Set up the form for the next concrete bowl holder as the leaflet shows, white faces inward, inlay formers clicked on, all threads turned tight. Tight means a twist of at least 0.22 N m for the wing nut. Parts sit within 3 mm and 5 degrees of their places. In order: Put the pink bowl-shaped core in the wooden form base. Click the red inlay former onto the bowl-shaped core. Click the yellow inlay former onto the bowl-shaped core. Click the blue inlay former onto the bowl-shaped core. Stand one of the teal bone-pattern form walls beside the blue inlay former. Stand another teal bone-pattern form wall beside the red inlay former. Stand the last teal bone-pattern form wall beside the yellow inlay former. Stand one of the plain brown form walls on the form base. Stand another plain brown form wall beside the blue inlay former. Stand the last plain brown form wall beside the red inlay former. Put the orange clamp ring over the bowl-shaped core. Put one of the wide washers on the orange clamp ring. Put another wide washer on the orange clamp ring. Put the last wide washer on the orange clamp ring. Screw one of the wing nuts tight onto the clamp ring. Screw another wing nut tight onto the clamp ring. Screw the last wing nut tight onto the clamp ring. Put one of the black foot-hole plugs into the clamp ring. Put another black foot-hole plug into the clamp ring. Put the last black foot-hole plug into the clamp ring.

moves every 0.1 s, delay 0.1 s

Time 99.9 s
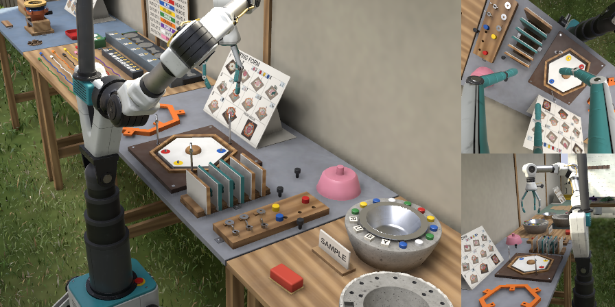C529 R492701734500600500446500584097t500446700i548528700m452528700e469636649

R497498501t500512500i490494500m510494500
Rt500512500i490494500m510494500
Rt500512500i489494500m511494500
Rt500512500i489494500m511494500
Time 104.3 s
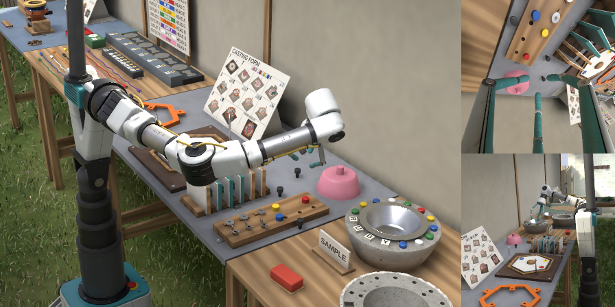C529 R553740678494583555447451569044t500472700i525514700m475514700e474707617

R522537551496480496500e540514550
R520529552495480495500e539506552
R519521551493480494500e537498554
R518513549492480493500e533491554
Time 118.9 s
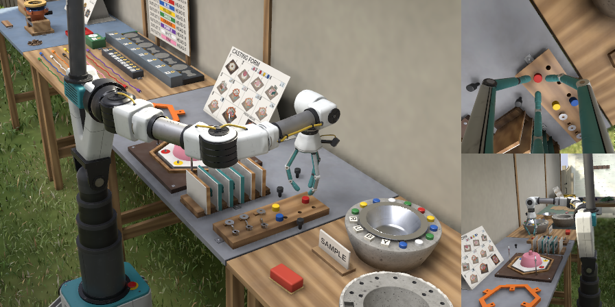C529 R554770685500600500439500421038t500475699i522512699m478512699e485701628

R499507501
R499515500
R499523500
R499524500
R498517500
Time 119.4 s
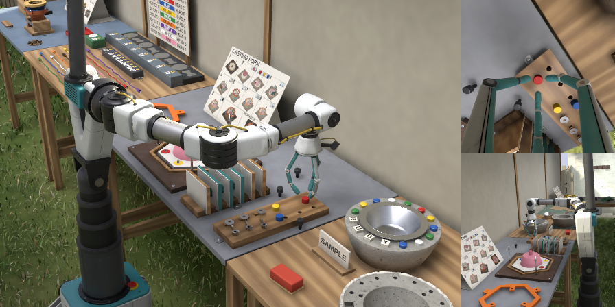C529 R554775685500600500439500421038t500475699i522512699m478512699e485702628

hold
hold
hold
hold
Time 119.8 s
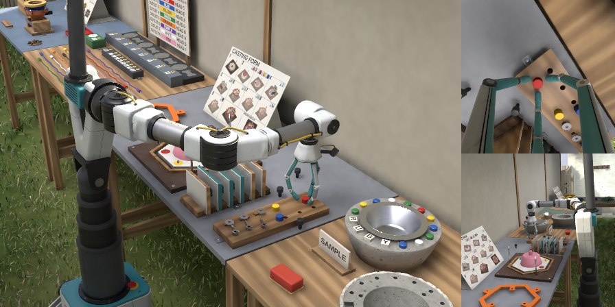C529 R554779685500600500439500421038t500475699i522512699m478512699e485703628

Rt500504500i496498500m504498500
hold
Rt500504500i496498500
Rt500504500i496498500m504498500
Rt500504500i496498500
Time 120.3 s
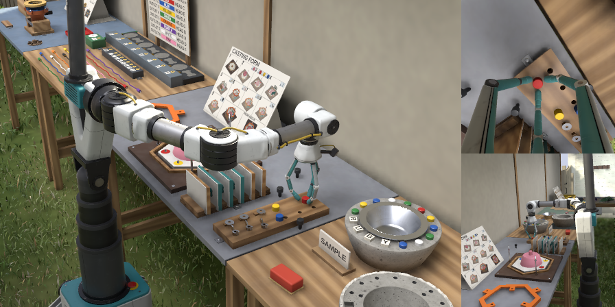C529 R554779685500600500439500421029t500479699i518510699m482510699e485703628

Rt500504500i496498500m504498500
Rt500504500i496498500m504498500
Rt500499500i499500500m499500500
Rt500505498i492496497m507496497
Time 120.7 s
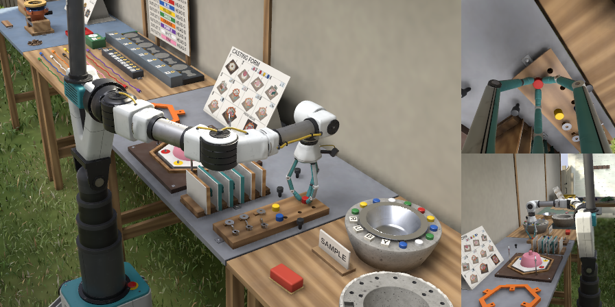C529 R554779685500600500439500421021t500483699i515509700m485509700e485703628

Rt500511496i485491494m515491494
Rt500516494i480488491m521488491
Rt500515495m520489492
R499493501
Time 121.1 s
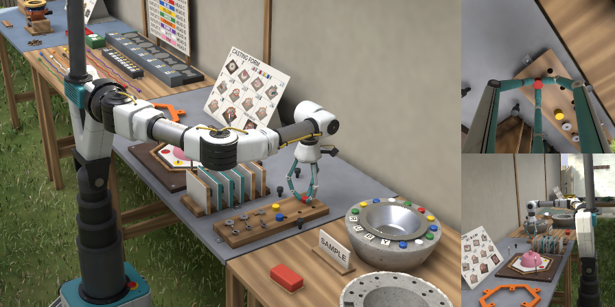C529 R554779685500600500439500421018t500485698i513507699m486508699e485703628

R498483501m520488492
R494469504
R485456510
R474451518e498487497
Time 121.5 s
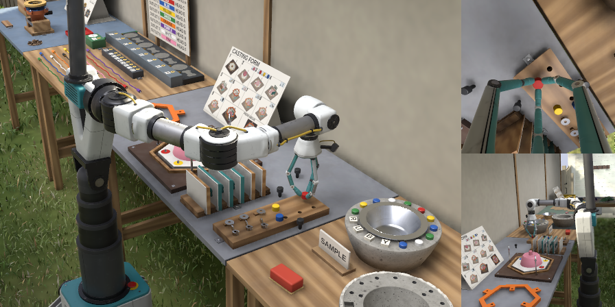C529 R553771686500600500439500421018t500485698i513507699m486508699e484701628

R462453526e498487498
R454460532e499491500
R448467536e500494500
R445474538
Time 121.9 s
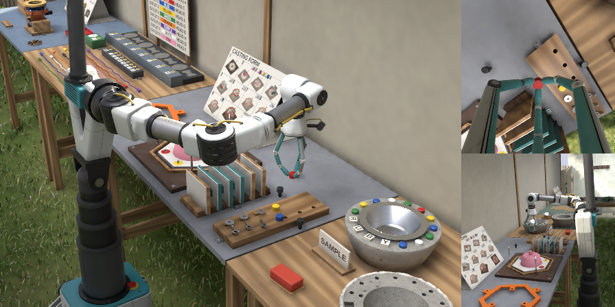C529 R542759694501600500439501421018t500485698i513507699m486508699e484698627

R443479540
R442483540
R441486540
R441489541
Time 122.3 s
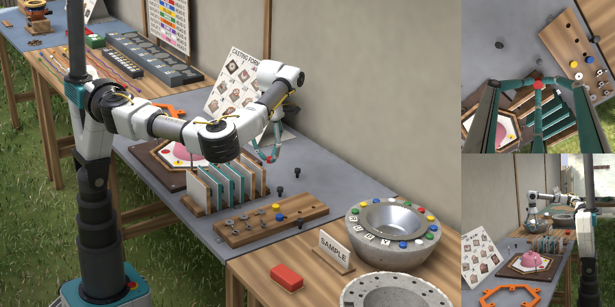C529 R524752707501600500439501421018t500485698i513507699m486508699e485697629

R441491541
R441493541e514492521
R441494541
R440495541i480490492
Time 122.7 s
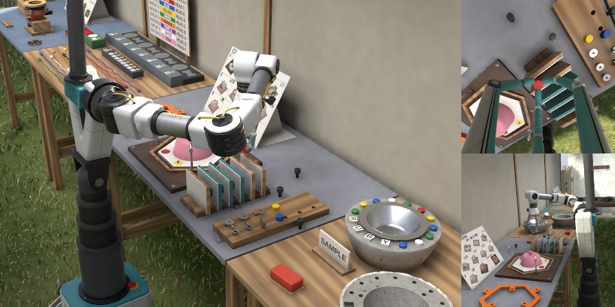C529 R505749721501600500439500421018t500485698i513507699m486508699e489695635

R441496541
R440497541
R441498541e519488544
R440500541
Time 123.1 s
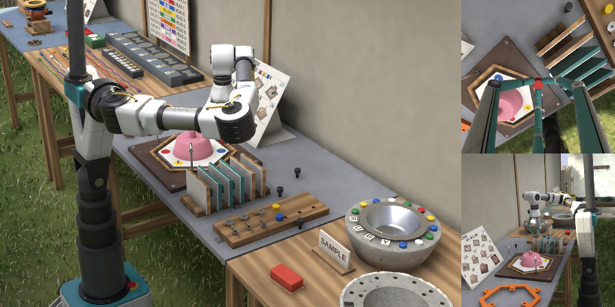C529 R486748734501600500439500421018t500485698i513508699m486508699e496691647

R441501541
R441503541
R441506541
R441509540
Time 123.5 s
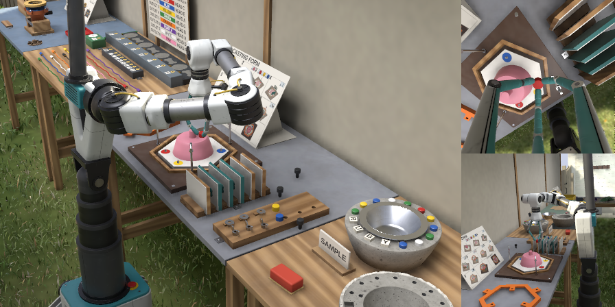C529 R468749748501600499439500421018t500485698i513508699m486508699e502687666

R441513540e504492569
R443518539
R445524538
R450533534
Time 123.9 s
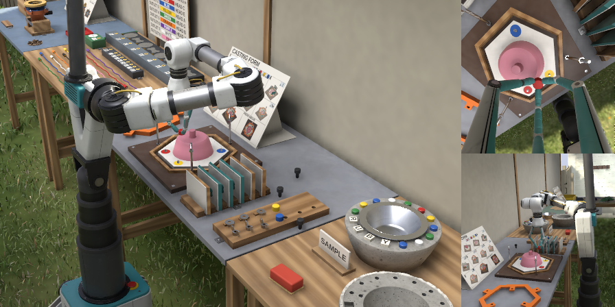C529 R449754761501600499439500421018t500485698i513508699m486508699e504684690

R456542530
R467545522
R479541513
R489530506
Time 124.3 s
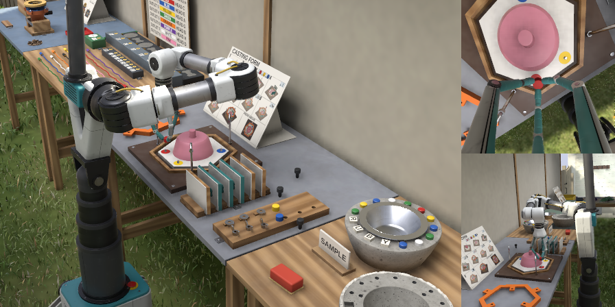C529 R436767771501600499439500421018t500485698i513508699m486508699e502688712

R495517502
hold
hold
hold
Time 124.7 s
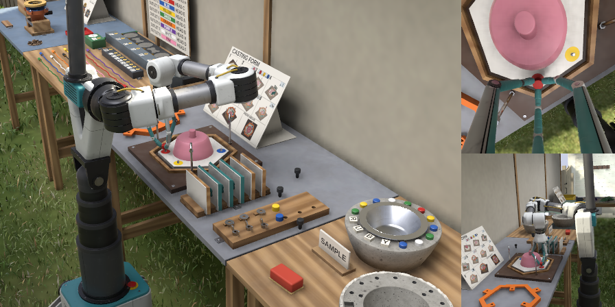C529 R434774772500600500439500421018t500485698i513508699m486508699e502693716

hold
hold
Rt500513496i481489492m521488491
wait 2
R499500501500500502500t500522492i470483486m531483485
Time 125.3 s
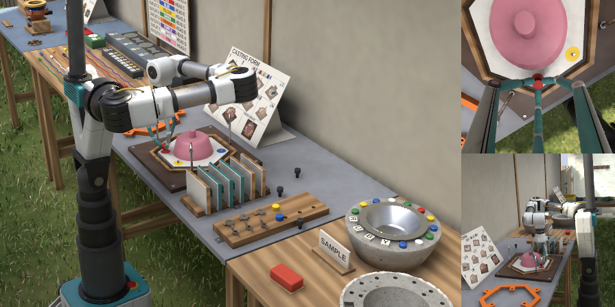C529 R434774772500600500439500421018t500484698i513508699m486508699e502693716

R501502501499500505500t500528489i463479480m539478479
R502504501499500507500t500529488i462479479m539478478
R502505501m539477478
R500506500
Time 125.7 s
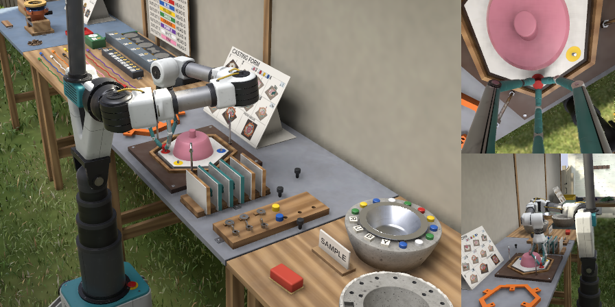C529 R435775772494600499439496421017t500486697i513507699m487509698e503696712

R498506500t500527489i461479479
R498507501
R498507501
R499507500
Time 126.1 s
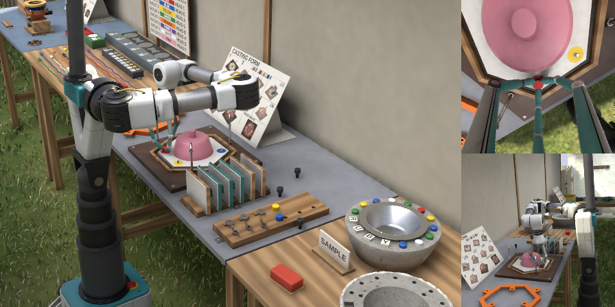C529 R435777772494600499439495421017t500486697i513507698m487508698e503697712

R499507500
R499509500
R499511500
R499513500499500500500
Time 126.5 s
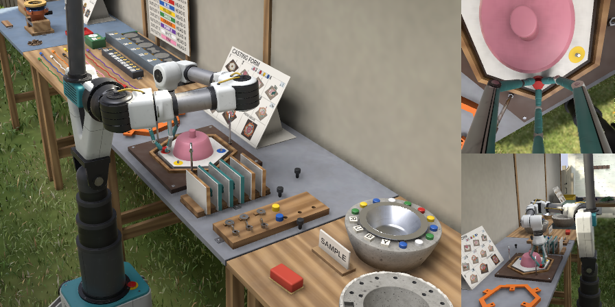C529 R435778772494600499439496421017t500486697i513507698m487509698e503698712

R499514500t500529488i462478479m537477480
R499514500e501505499
R499499500500500500500e501501496
hold
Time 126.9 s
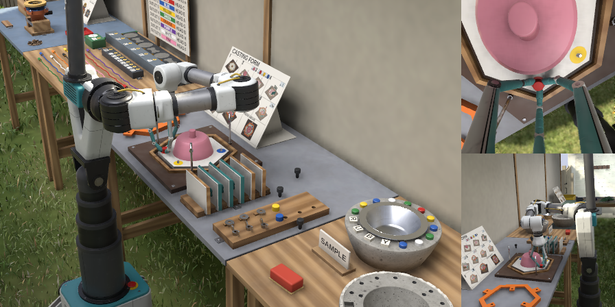C529 R435779772493600499439495421016t500486697i512508697m489510698e503699712

hold
R498500500
hold
hold
R498498500
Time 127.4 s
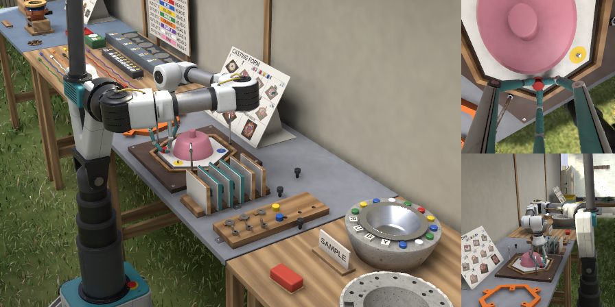C529 R435779772493600499440495421016t500486697i512508697m489510698e503699712

R498496500
hold
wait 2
Rt500515495i480489492m519487492
R498496500t500501500i499500500m500500501
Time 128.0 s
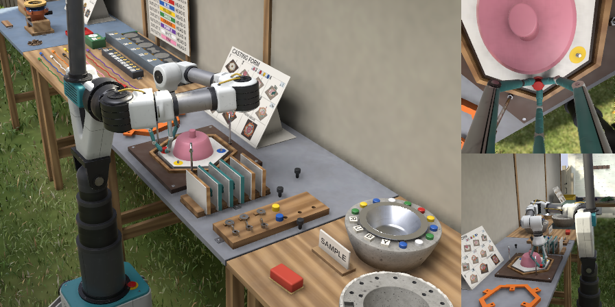C529 R435779772493600499440495420016t500486697i512508698m489510698e503699712

Rt500499500i501500500m499500500
Rt500499499i501501499m499501499
Rt500499499i500501499m499501499
R499496500t500499499i501501499m499501499
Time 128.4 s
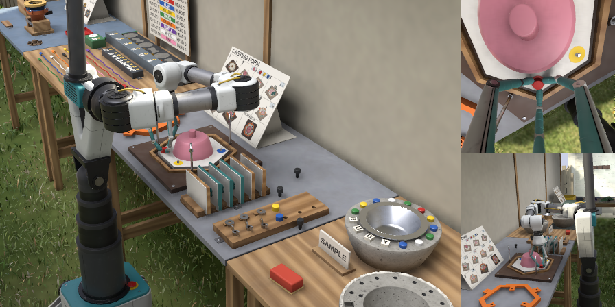C529 R434778772493600499439495421022t500483697i515509698m487512699e503698712

R499488500t500494501i505503500m494502500
R501477500t500491502i506503501m493501501
R504461496499500499500t500494502
R509449490i503501501m497500501
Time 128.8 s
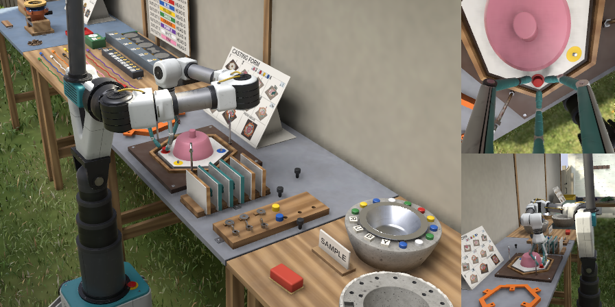C529 R435773772493600499439495421035t500475699i520512699m480513699e503697711

R518444480
R527447471m499500500
R535456463500500499500
R540464458
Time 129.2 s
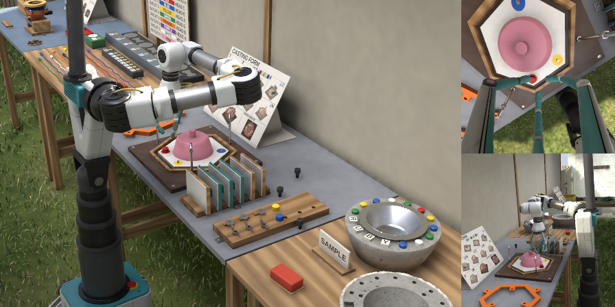C529 R441756765494600499439495421037t500475699i522512699m479513699e504688702

R543472454e499496421
R545479451e494500420
R546485450499500499500
R547489450500500498500
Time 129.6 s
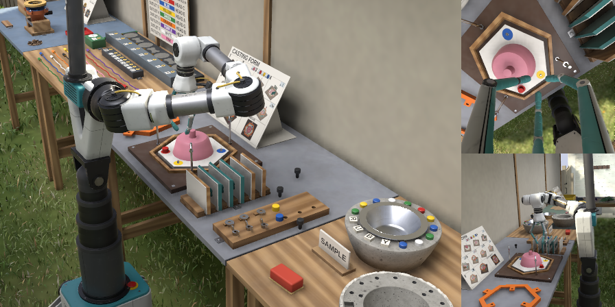C529 R458747748495600499439496421038t500475699i522512699m479513699e503686671

R547493450
R547496450
R547498450499500498500
R548500449
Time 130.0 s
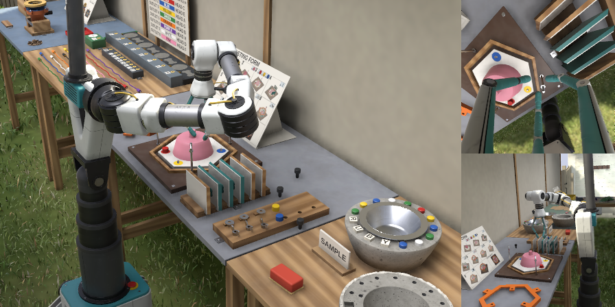C529 R472745733496600500439497421038t500475699i522512699m479513699e498690653

R548501449499500498500
R548502449
R548503449499500498500
R547505450
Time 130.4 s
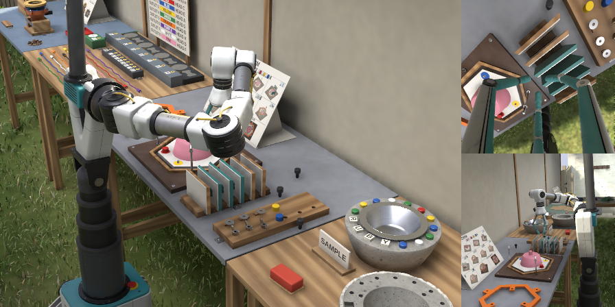C529 R488746716497600500439498421038t500475699i522512699m478513699e488695633

R547507450499500498500
R547508450500500498500
R547510450500500498500
R547512450500500498500
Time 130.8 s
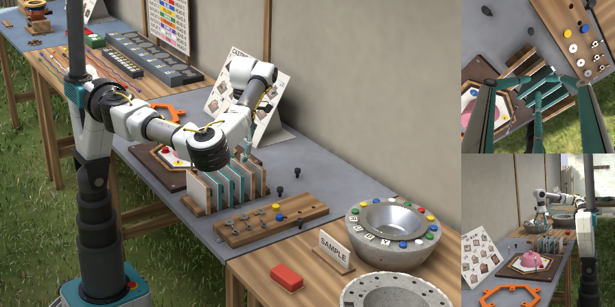C529 R504749700498600500439498420038t500475699i522512699m478513699e478698621

R546517451
R545521452500500498500
R541529456
R537535461
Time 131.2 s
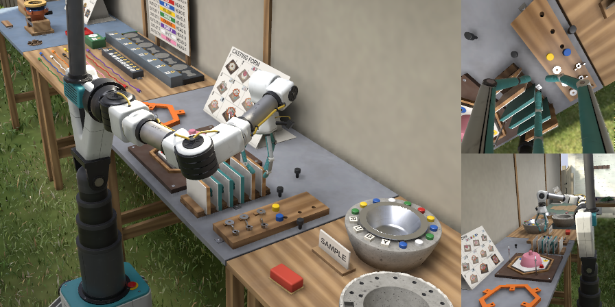C529 R520755684499600500439499420038t500475699i522512699m478513699e470700614

R526536472499500498500
R515533482
R506521492
R501510497
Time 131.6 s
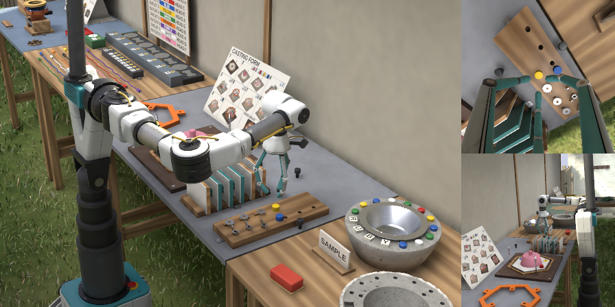C529 R529767674500600500439499420038t500475699i522512699m478513699e467702611

hold
hold
hold
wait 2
R499509501
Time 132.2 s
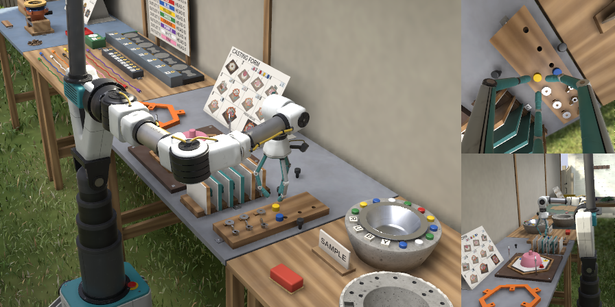C529 R529768674500600499439500420038t500475699i522512699m478513699e467702611

R500518501
R500527501
R499527501
R499520501
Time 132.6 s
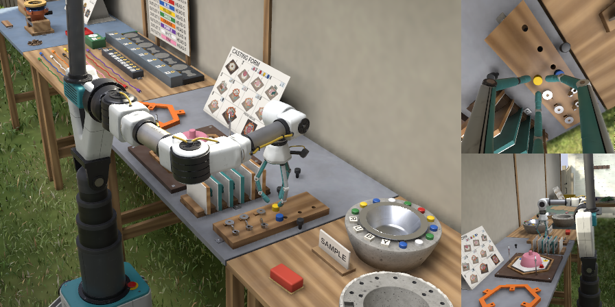C529 R529775674500600499439500420038t500475699i522512699m478513699e467702611

R498510501501500500500
hold
R499500500
R499499500
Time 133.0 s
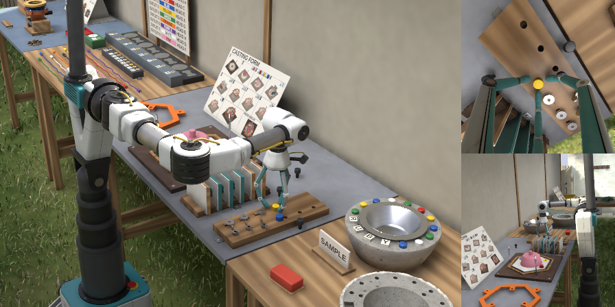C529 R529779674500600500439500420038t500475699i522512699m478513699e467702611

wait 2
Rt500502500i498499500m502498500
Rt500504500i496498500m504497500
hold
Rt500504500i496498500m504498500
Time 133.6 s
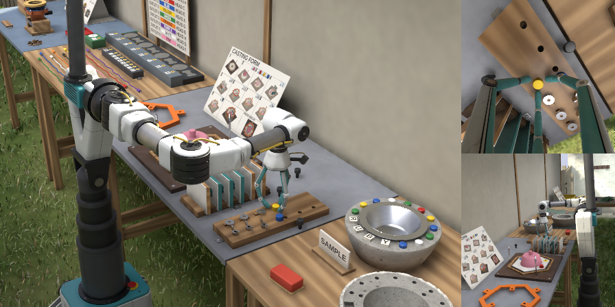C529 R529779674500600500439500420033t500477699i520512699m480511699e467702611

Rt500504500i497498500m504498500
Rt500504500i497498500m504498500
Rt500504500i497498500m504498500
Rt500504500i496498500m504497500
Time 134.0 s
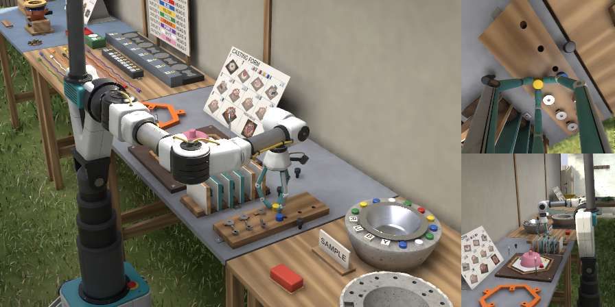C529 R529779674500600500439500420022t500482699i515509699m486509700e467702611

Rt500502499i497498499m503498499
Rt500507497i490494496m511493495
Rt500513495i482490493m518489492
Rt500516495i480489492m520488492
R498497501m519489492
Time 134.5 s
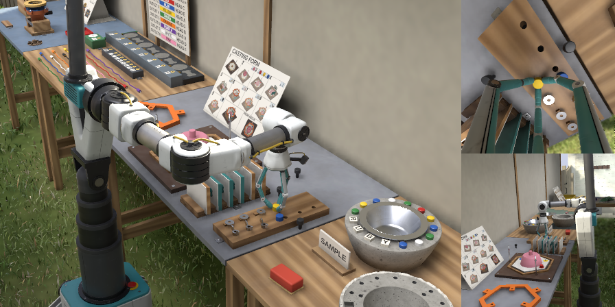C529 R529779674500600500439500420019t500484698i514508699m487507699e467702611

R498488501i481488492
R497477502
R493462506500499500500
R485451512499497500500
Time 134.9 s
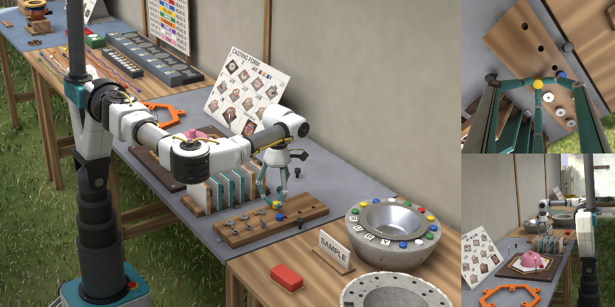C529 R529775674500600500439500420018t500484698i514508699m487508699e467702611

R475447522499494500500
R466450530500491500500
R459459537500487500500
R454466541500484500500
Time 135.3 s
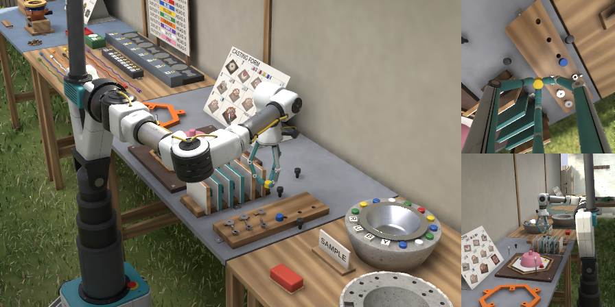C529 R522759682501600500445500416018t500484698i514508699m488508699e468701612

R451473543499483501500
R450478545500482501500
R449482546500482501500
R448486546500482501500e523495522
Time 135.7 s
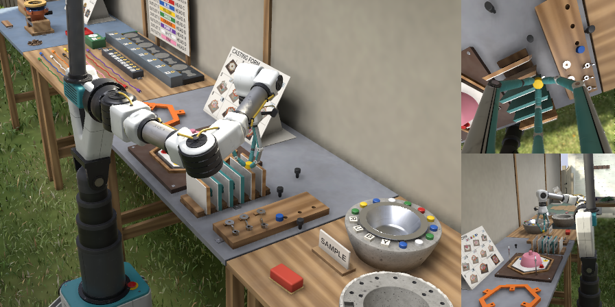C529 R506750696501600500462500407018t500484698i514508699m487508699e473700616

R447488546500482501500e526493527
R447490546500482501500e527493530
R447491547500481501500e530492537
R447492547500481501500
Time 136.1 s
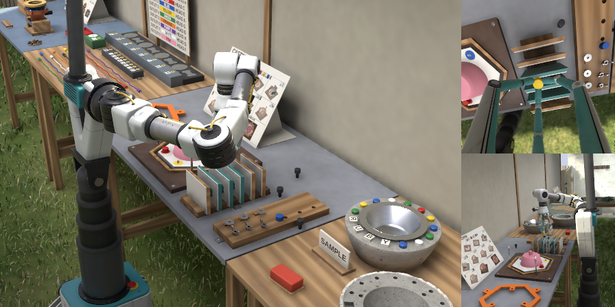C529 R490747711501600500482500402018t500484698i514508699m488508699e482698625

R447493547500482500500
R446493547500482501500
R447495547501482501500
R447497547501482501500e526490564
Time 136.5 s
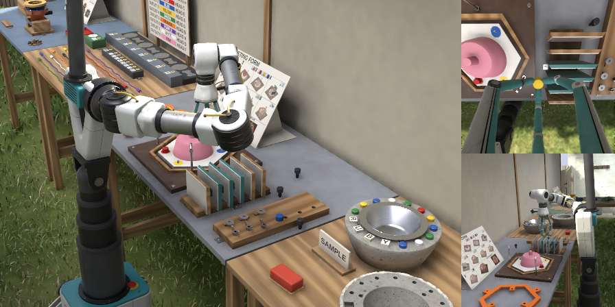C529 R473745727501600499503499400018t500484698i514508699m488508699e494695643

R448505545501482500500e522492566
R450515543500482500500e518495568
R456530538500483501500
R463543532500484501500
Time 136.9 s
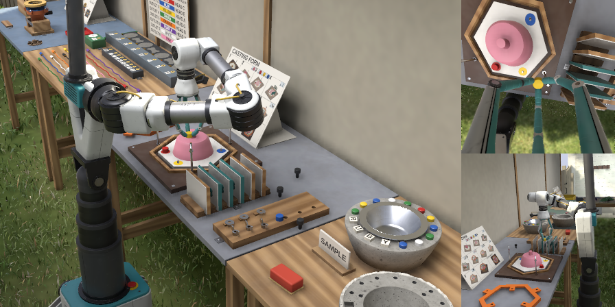C529 R457747742501600499523499403018t500484698i514508699m488508699e503692667

R472554523500487501500t500514495i481487491m518488492
R481559515501491500500
R488552508501494500500
R494541504
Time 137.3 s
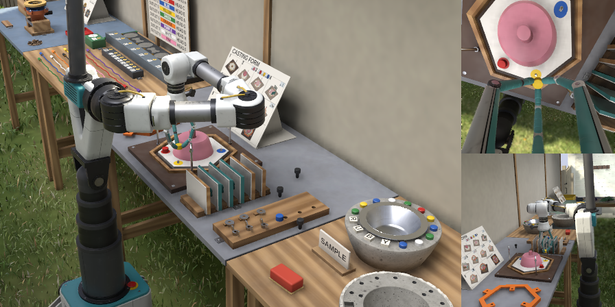C529 R448765749500600499537499407018t500484698i513508698m487507699e506699683

R496525501
R498512501
Rt500515495i482488492m519489492
hold
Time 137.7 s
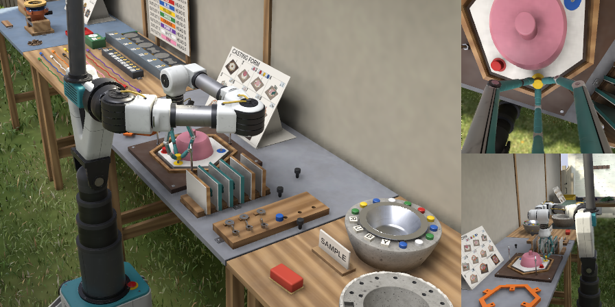C529 R448773750500600499539499408018t500484698i513508698m487507699e506706685

hold
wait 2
R499500500500500501500t500523491i472482486m529483486
R499502500500500502500t500530487i464477480m537478480
R499504500500500503500m537477479
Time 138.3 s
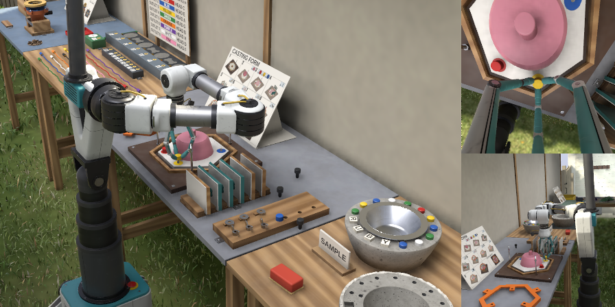C529 R448774750500600500539500408018t500484698i513508698m488507699e506706684

R499506500i463476479
R499507500
R498507500
R498507500
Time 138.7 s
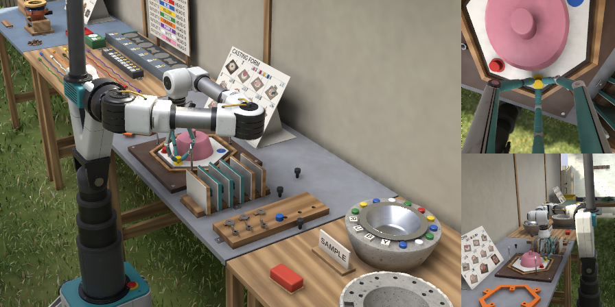C529 R448776750497600500539501408017t500485698i513508698m488508699e506708682

R498506500
R499506500
R499507500
R499509500
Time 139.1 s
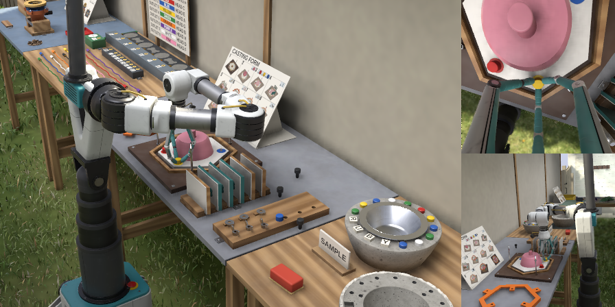C529 R447777750497600500539501408017t500485697i513508698m488508698e506709682

R499511500
R499511500
R499512500
R500514500t500529488i462479480m537479480
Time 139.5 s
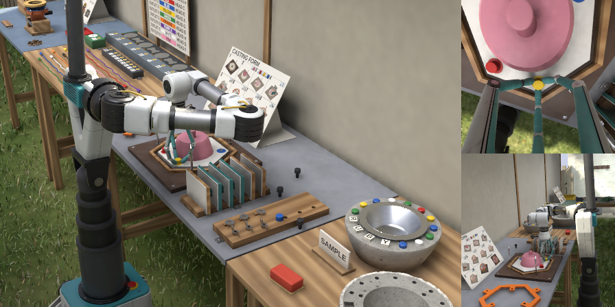C529 R447779750497600500539501408016t500485697i514507698m489506697e505710682

R500499501500500500500
hold
hold
hold
